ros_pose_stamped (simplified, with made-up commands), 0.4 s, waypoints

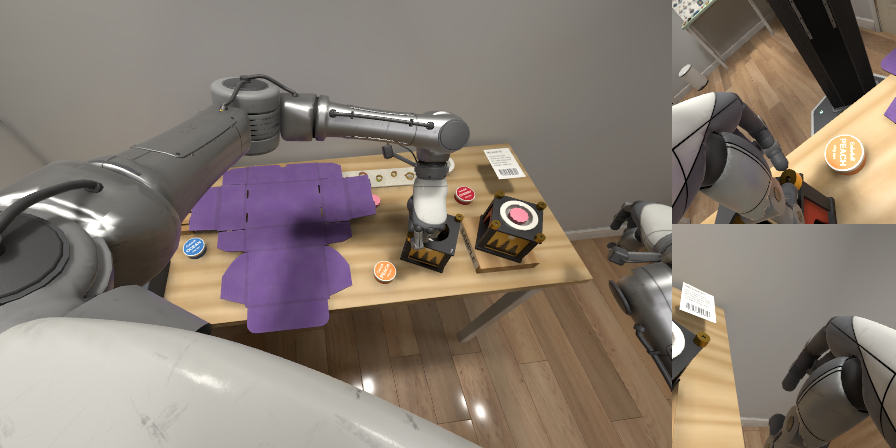R 625 -337 993, 30 -5 -95, 95 0 31, 14, tips 16 29 122, 18 72 124, 7 47 80, -11 43 71. L 529 17 910, 0 1 -100, 90 43 1, 6, tips 17 -35 122, 19 -67 123, 7 -48 68, -11 -46 60. Base. Head 24 56. Camera 121 26 1511, 51 23 -83, 40 -92 0
right_pose: {position: {x: 0.6253, y: -0.3367, z: 0.9928}, orientation: {x: 0.700, y: 0.697, z: 0.090, w: 0.128}}
right_gripper: {position: 0.0139}
right_thumb: {thumb_x: 0.0162, thumb_y: 0.0294, thumb_z: 0.1223}
right_index: {index_x: 0.0176, index_y: 0.0722, index_z: 0.1238}
right_middle: {middle_x: 0.0068, middle_y: 0.0469, middle_z: 0.0801}
right_ring: {ring_x: -0.0107, ring_y: 0.0434, ring_z: 0.0713}
left_pose: {position: {x: 0.5290, y: 0.0174, z: 0.9097}, orientation: {x: -0.534, y: -0.845, z: -0.006, w: 0.002}}
left_gripper: {position: 0.0060}
left_thumb: {thumb_x: 0.0172, thumb_y: -0.0353, thumb_z: 0.1219}
left_index: {index_x: 0.0190, index_y: -0.0666, index_z: 0.1234}
left_middle: {middle_x: 0.0068, middle_y: -0.0485, middle_z: 0.0675}
left_ring: {ring_x: -0.0107, ring_y: -0.0463, ring_z: 0.0599}
base: {forward: 0.0000, left: 0.0000, turn_left: 0.000}
head: {pan: 0.415, tilt: 0.977}

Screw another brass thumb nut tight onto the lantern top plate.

right_pose: {position: {x: 0.6249, y: -0.3354, z: 0.9931}, orientation: {x: 0.698, y: 0.698, z: 0.093, w: 0.127}}
right_gripper: {position: 0.0130}
right_thumb: {thumb_x: 0.0165, thumb_y: 0.0297, thumb_z: 0.1225}
right_index: {index_x: 0.0177, index_y: 0.0723, index_z: 0.1239}
right_middle: {middle_x: 0.0066, middle_y: 0.0471, middle_z: 0.0804}
right_ring: {ring_x: -0.0106, ring_y: 0.0432, ring_z: 0.0710}
left_pose: {position: {x: 0.5294, y: 0.0199, z: 0.9105}, orientation: {x: -0.173, y: -0.985, z: -0.004, w: 0.001}}
left_gripper: {position: 0.0108}
left_thumb: {thumb_x: 0.0162, thumb_y: -0.0314, thumb_z: 0.1218}
left_index: {index_x: 0.0180, index_y: -0.0706, index_z: 0.1234}
left_middle: {middle_x: 0.0068, middle_y: -0.0468, middle_z: 0.0747}
left_ring: {ring_x: -0.0107, ring_y: -0.0442, ring_z: 0.0661}
head: {pan: 0.413, tilt: 0.977}
